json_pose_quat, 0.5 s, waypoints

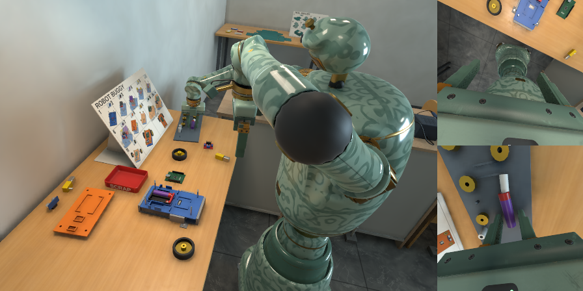R 492 -491 21, 0 0 -100, -100 -5 0, 30. L 333 102 350, 0 0 -100, 0 -100 0, 110. Base. Camera 413 679 728, -4 -82 -57, -100 -1 9
{"right": {"position": [0.492, -0.491, 0.021], "rotation": [0.001, 0.724, -0.690, 0.001], "gripper": 0.030}, "left": {"position": [0.333, 0.102, 0.350], "rotation": [0.000, -1.000, 0.000, 0.000], "gripper": 0.110}, "base": [0.000, 0.000, 0.000]}

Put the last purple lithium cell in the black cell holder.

{"right": {"gripper": 0.000}}
